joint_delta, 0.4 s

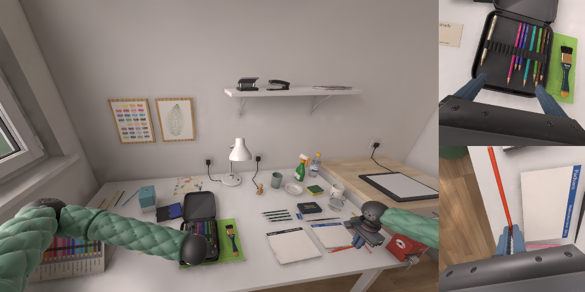R joints 63 72 -85 100 77 -70 -80, 681 -551 71, 0 -1 -100, 94 34 0, 7. L joints 64 49 -102 134 27 -88 107, 548 160 81, 47 12 -87, 25 -97 0, 104. Torso joints 738. Base. Camera 151 10 789, 89 13 -43, 14 -99 0

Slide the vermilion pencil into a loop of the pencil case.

R511432501547456458499493 L472487475485413490522500 T501 B500500500
